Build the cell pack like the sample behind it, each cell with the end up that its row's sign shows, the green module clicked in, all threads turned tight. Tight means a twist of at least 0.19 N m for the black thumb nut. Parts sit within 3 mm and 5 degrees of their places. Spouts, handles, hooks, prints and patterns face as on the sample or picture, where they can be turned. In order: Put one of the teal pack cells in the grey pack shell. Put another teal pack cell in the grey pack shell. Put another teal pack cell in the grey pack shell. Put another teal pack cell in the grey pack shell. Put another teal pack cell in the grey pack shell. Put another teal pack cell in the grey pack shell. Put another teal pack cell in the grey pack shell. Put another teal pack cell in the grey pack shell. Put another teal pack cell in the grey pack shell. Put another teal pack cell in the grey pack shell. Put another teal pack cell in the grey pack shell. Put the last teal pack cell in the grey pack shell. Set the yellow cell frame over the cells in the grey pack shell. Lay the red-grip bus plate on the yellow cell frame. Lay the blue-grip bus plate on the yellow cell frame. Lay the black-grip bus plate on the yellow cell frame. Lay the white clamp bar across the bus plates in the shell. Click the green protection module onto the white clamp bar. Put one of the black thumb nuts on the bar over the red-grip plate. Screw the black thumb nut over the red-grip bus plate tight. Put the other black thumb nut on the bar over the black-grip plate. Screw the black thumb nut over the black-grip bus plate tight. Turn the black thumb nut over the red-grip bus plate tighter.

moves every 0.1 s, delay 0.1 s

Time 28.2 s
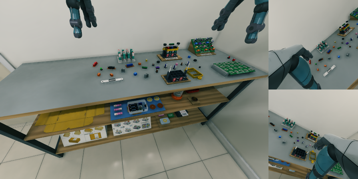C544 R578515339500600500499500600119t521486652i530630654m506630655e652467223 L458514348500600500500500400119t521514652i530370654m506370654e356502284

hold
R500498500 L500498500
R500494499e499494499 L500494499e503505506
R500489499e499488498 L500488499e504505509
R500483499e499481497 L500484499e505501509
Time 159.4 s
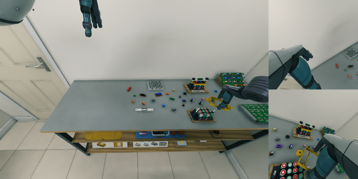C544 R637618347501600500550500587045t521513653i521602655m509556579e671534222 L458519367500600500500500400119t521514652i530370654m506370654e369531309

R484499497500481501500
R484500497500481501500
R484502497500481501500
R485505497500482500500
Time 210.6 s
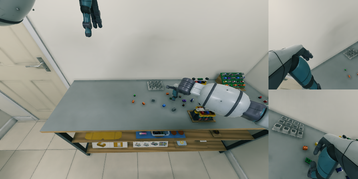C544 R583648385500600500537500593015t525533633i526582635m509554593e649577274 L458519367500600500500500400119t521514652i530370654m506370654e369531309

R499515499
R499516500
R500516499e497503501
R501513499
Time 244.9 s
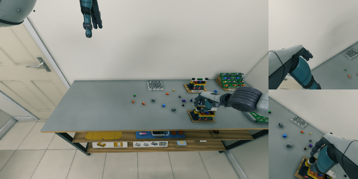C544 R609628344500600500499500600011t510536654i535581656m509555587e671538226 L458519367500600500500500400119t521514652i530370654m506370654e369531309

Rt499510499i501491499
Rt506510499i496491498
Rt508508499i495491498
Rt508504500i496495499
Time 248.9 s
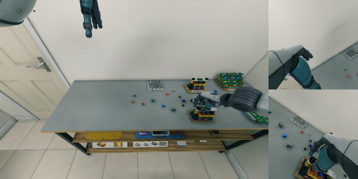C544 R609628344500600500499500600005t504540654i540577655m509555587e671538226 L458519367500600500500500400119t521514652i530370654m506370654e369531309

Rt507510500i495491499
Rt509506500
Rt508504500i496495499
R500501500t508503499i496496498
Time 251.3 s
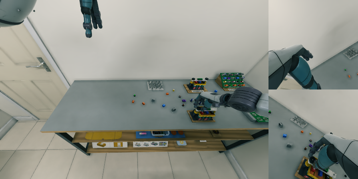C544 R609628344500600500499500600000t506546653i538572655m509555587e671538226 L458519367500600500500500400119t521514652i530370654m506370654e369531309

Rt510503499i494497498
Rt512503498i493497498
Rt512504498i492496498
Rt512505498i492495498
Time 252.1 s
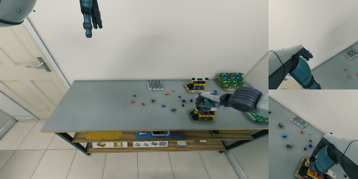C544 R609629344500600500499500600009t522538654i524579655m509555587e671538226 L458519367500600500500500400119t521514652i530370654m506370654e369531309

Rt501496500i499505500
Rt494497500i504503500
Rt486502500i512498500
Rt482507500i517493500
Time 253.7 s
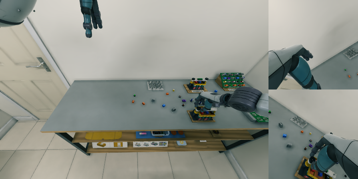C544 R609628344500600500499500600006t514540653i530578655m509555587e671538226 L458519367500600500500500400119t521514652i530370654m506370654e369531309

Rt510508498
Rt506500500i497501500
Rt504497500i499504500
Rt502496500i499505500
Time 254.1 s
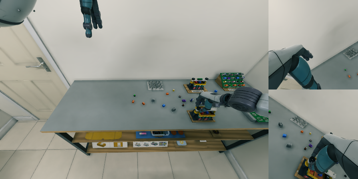C544 R609629344500600500499500600010t522537654i523580655m509555587e671538226 L458519367500600500500500400119t521514652i530370654m506370654e369531309

Rt498497499i502503499
Rt489500500i509500500
Rt483505500i515495500
Rt482509500i516492500
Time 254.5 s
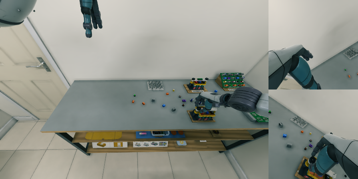C544 R609628344500600500499500600014t517534653i529583655m509555587e671538226 L458519367500600500500500400119t521514652i530370654m506370654e369531309

Rt490510500i510491500
Rt499510499i502491499
Rt506510499i496490498
Rt508509499i494491498
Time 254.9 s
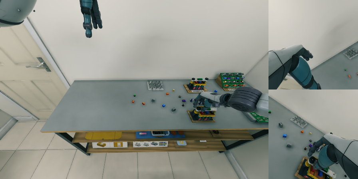C544 R609628344500600500499500600000t505545653i541573655m509555587e671538226 L458519367500600500500500400119t521514652i530370654m506370654e369531309

Rt508504500i496495499
Rt508503500i496496499
Rt509503499i495497498
Rt510502499i493497498
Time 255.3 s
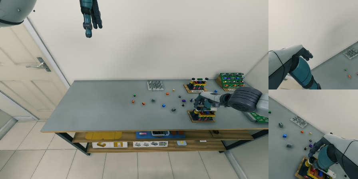C544 R609628344500600500499500600000t507545653i537573655m509555587e671538226 L458519367500600500500500400119t521514652i530370654m506370654e369531309

Rt512503499i492497498
Rt513504498i492496498
Rt513506498i493495498
Rt511507498i494493498
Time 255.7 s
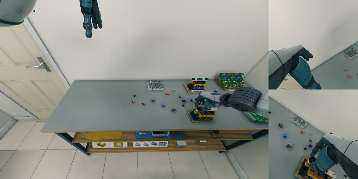C544 R609629344500600500499500600007t516539654i528578656m509555587e671538226 L458519367500600500500500400119t521514652i530370654m506370654e369531309

Rt508508498
Rt504498500i498502500
Rt502495500i500505500
Rt500495499
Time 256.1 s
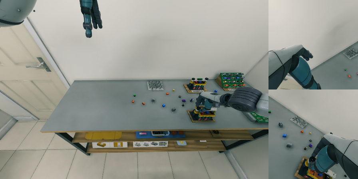C544 R609629344500600500499500600010t523537654i523580656m509555587e671538226 L458519367500600500500500400119t521514652i530370654m506370654e369531309

Rt492498499i506502499
R500501500t485503500i513497500
Rt482508500i517493500
Rt487510500i513491500
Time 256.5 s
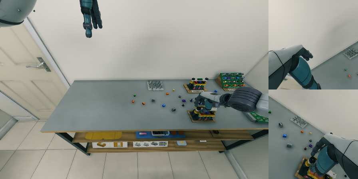C544 R609629344500600500499500600013t513535653i532582655m509555587e671538226 L458519367500600500500500400119t521514652i530370654m506370654e369531309

Rt495510499i505491499
Rt503510500i498491499
Rt507509499i494491498
Rt508505500i495494499
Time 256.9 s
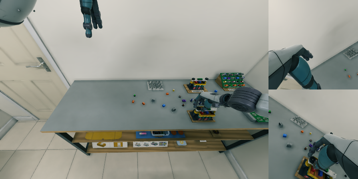C544 R609629344500600500499500600000t505546653i540571655m509555587e671538226 L458519367500600500500500400119t521514652i530370654m506370654e369531309

Rt508504500i496496499
Rt509503500i496496498
Rt510503499i494497498
R500500500t511503498i493497497
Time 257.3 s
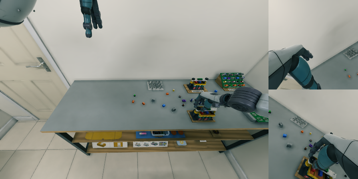C544 R609629344500600500499500600000t508544654i537573655m509555587e671538226 L458519367500600500500500400119t521514652i530370654m506370654e369531309

Rt512504498i492496498
Rt512505498i492495498
Rt511506498i493494498
Rt510508498
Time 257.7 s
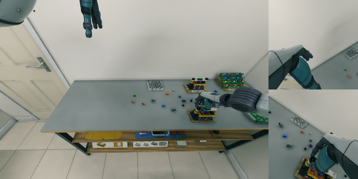C544 R609629344500600500499500600008t517539653i527578655m509555587e671538226 L458519367500600500500500400119t521514652i530370654m506370654e369531309

Rt505499500i498501500
Rt503496500i499504500
Rt501495500i499505500
Rt496497500i504503500
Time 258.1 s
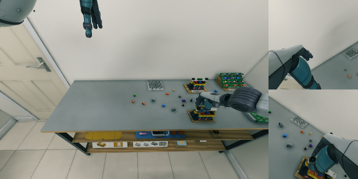C544 R609629344500600500499500600012t523536654i523582655m509555587e671538226 L458519367500600500500500400119t521514652i530370654m506370654e369531309

Rt488501500i511499500
Rt482506500i516494500
Rt483510500i515491500
Rt491510499i508491499
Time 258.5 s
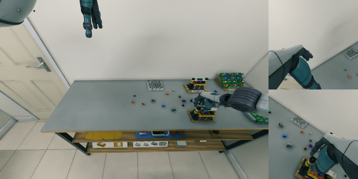C544 R609629344500600500499500600011t509537654i536580655m509555587e671538226 L458519367500600500500500400119t521514652i530370654m506370654e369531309

Rt501510499i500491499
Rt507510499i495491498
Rt509506500i495493499
Rt508504500i496496499
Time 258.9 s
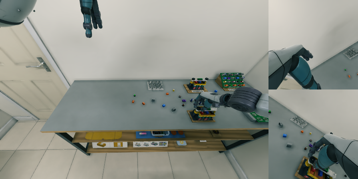C544 R609629344500600500499500600000t506546653i539571655m509555587e671538226 L458519367500600500500500400119t521514652i530370654m506370654e369531309

Rt508503500i496496499
Rt509503499i495497498
Rt510503499i493497498
Rt512503498i492497497
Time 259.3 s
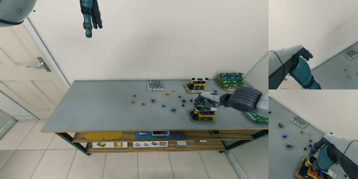C544 R609629344500600500499500600001t509543653i536574655m509555587e671538226 L458519367500600500500500400119t521514652i530370654m506370654e369531309

Rt513504498i492496498
Rt512506498i493494498
Rt511507498i495493498
Rt506500500i496501500
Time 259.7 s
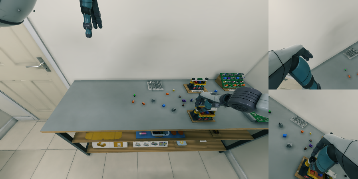C544 R609629344500600500499500600008t518538654i525579655m509555587e671538226 L458519367500600500500500400119t521514652i530370654m506370654e369531309

Rt504498500i498503500
Rt502496500i499505500
Rt499496500i501503500
Rt491499500i508501500
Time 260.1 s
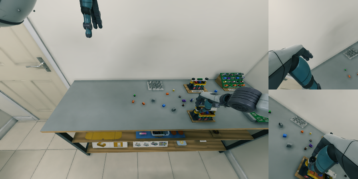C544 R609629344500600500499500600013t523535654i523583655m509555587e671538226 L458519367500600500500500400119t521514652i530370654m506370654e369531309

Rt484504500i515496500
Rt482509499i517492499
Rt488510499i511491499
Rt497510499i503491499
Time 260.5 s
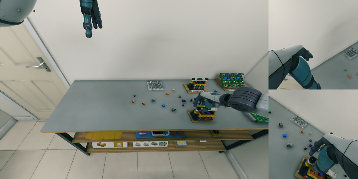C544 R609629344500600500499500600007t506539653i539578655m509555587e671538226 L458519367500600500500500400119t521514652i530370654m506370654e369531309

Rt505509500i497491499
Rt508509500i495491499
Rt508505500i496495499
Rt508504500i496496499
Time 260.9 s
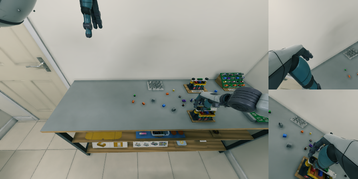C544 R609629344500600500499500600000t506546653i539571655m509555587e671538226 L458519367500600500500500400119t521514652i530370654m506370654e369531309

R500501500t509503499i495497498
Rt510502499i493497498
Rt512503499i493497498
Rt512504498i492496498
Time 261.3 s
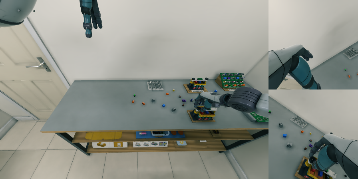C544 R609629344500600500499500600002t510542653i534575655m509555587e671538226 L458519367500600500500500400119t521514652i530370654m506370654e369531309

Rt513505498i493495498
Rt512507498i493494498
Rt509508498
Rt504499500i497502500
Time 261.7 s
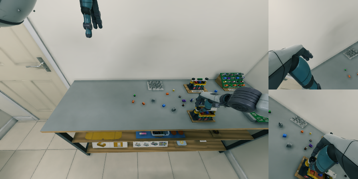C544 R609629344500600500499500600008t521538654i524579655m509555587e671538226 L458519367500600500500500400119t521514652i530370654m506370654e369531309

Rt502496500i499505500
Rt501495500
Rt495497500i505502500
Rt486501500i512498500
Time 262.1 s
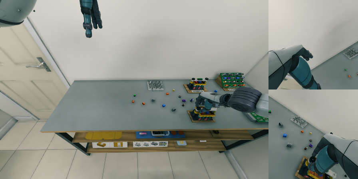C544 R609629344500600500499500600014t523535654i523583655m509555587e671538226 L458519367500600500500500400119t521514652i530370654m506370654e369531309

Rt482507500i517493500
Rt484509499i515491499
Rt494510499i507491499
Rt502510499i499491498
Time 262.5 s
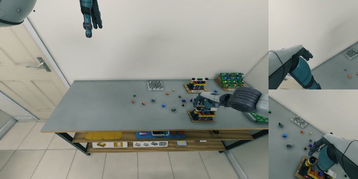C544 R609629344500600500499500600005t504541653i541576655m509555587e671538226 L458519367500600500500500400119t521514652i530370654m506370654e369531309

Rt507510499i494491498
Rt508506500i495494499
Rt508504500i496496499
Rt509503500i496496499
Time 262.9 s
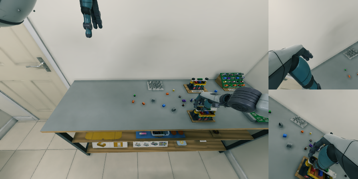C544 R609629344500600500499500600000t506546653i538572655m509555587e671538226 L458519367500600500500500400119t521514652i530370654m506370654e369531309

Rt509503499i494497498
Rt511503499i493497498
Rt512504498i492497498
Rt512505498i492495498
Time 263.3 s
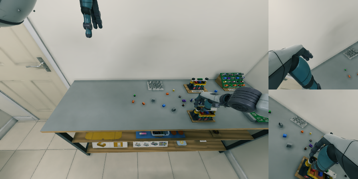C544 R609629344500600500499500600004t512541654i533576655m509555587e671538226 L458519367500600500500500400119t521514652i530370654m506370654e369531309

Rt512506498i493494498
hold
Rt505499500i497501500
Rt503497500i499504500
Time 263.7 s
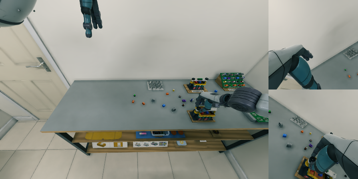C544 R609629344500600500499500600009t521538654i524579655m509555587e671538226 L458519367500600500500500400119t521514652i530370654m506370654e369531309

Rt502496500i499505500
Rt497497500i502504500
Rt489500500i509500500
Rt483505500i515495500
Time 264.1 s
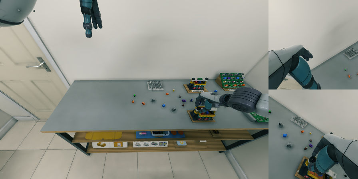C544 R609629344500600500499500600015t522534654i524584655m509555587e671538226 L458519367500600500500500400119t521514652i530370654m506370654e369531309

Rt483509500i516491500
Rt490510499i510491499
Rt499510499i502491499
Rt506510499i496491498
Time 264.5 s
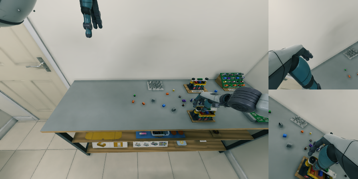C544 R609629344500600500499500600002t503543654i541575655m509555587e671538226 L458519367500600500500500400119t521514652i530370654m506370654e369531309

Rt507508499i494491498
Rt508504500i496495499
Ri496496499
Rt508503500
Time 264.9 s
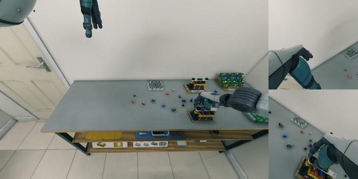C544 R609629344500600500499500600000t506546653i538572655m509555587e671538226 L458519367500600500500500400119t521514652i530370654m506370654e369531309

Rt508504499i496496498
Rt508504499i495496498
Rt509504499i495496498
Ri495496498
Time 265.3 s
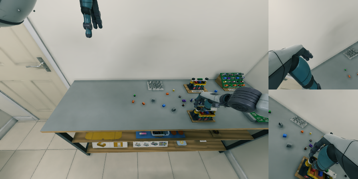C544 R609629344500600500499500600002t510543653i535575655m509555587e671538226 L458519367500600500500500400119t521514652i530370654m506370654e369531309

Rt508505499
hold
Rt500498500i500502500
Rt499495500i502505500
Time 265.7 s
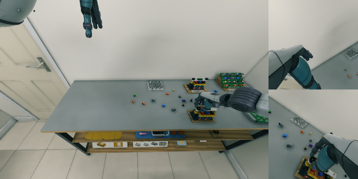C544 R609629344500600500499500600005t513541654i531577655m509555587e671538226 L458519367500600500500500400119t521514652i530370654m506370654e369531309

Rt498496500i503504500
Rt496499500i505501500
Rt493503500i507497500
Rt491506500i507494500
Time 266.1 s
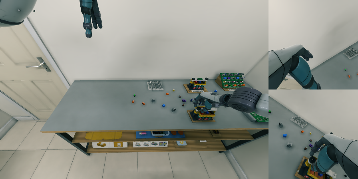C544 R609629344500600500499500600011t510537654i536581655m509555587e671538226 L458519367500600500500500400119t521514652i530370654m506370654e369531309

Rt494507500i505494500
Rt500507499i501493499
Rt505509499i496492498
Rt508509499i494491498
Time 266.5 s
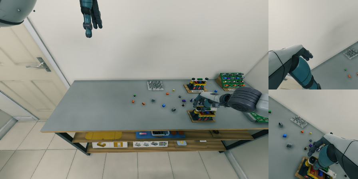C544 R609629344500600500499500600000t504545654i541573655m509555587e671538226 L458519367500600500500500400119t521514652i530370654m506370654e369531309

Rt508504500i495495499
hold
hold
hold
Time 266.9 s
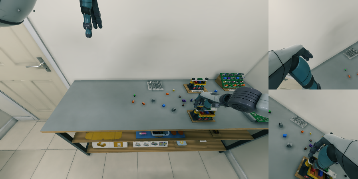C544 R609629344500600500499500600000t507545654i538572655m509555587e671538226 L458519367500600500500500400119t521514652i530370654m506370654e369531309

hold
hold
Rt506505499i497495498
hold
Ri497495498
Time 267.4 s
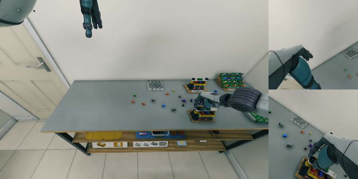C544 R609629344500600500499500600000t507545653i537572655m509555587e671538226 L458519367500600500500500400119t521514652i530370654m506370654e369531309

Rt504506499i498494498
Rt501502500i501498499
Rt497498500i504502500
Rt497497500i503504500
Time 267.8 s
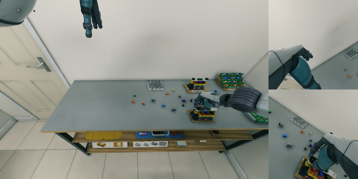C544 R609629344500600500499500600000t507544653i537573655m509555587e671538226 L458519367500600500500500400119t521514652i530370654m506370654e369531309

Rt501494500i499506500
Rt508492500i492508500
Rt514492500i487507500
Rt514494500i487505500
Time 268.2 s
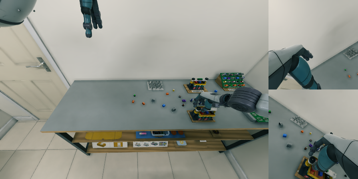C544 R609629344500600500499500600007t508539653i537579655m509555587e671538226 L458519367500600500500500400119t521514652i530370654m506370654e369531309

Rt499500500i500499500m500500501
Rt503498500i496500500m500499505
Rt502498500i496500500
Rt506505500i494499500
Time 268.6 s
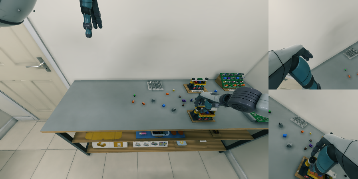C544 R609629344500600500499500600013t516535653i529582655m509555589e671538226 L458519367500600500500500400119t521514652i530370654m506370654e369531309

Ri498495500
Rt501506500i500494500
Rt501500500i501493500
Rt501504499i501496499
